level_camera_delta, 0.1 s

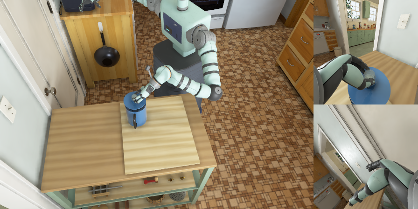R -369 701 1211, 37 13 -92, -92 -6 -38, 81, tips 13 -10 103, 18 89 104, 3 90 105. L -110 947 770, -71 68 17, 23 0 97, 24, tips 14 -21 104, 18 -58 105, 3 -58 105. Base. Camera 1168, 0 80 60, 100 0 0

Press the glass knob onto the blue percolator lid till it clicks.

R500500500 L501510499500500499485t503472489i499517494m500510496 B500500500
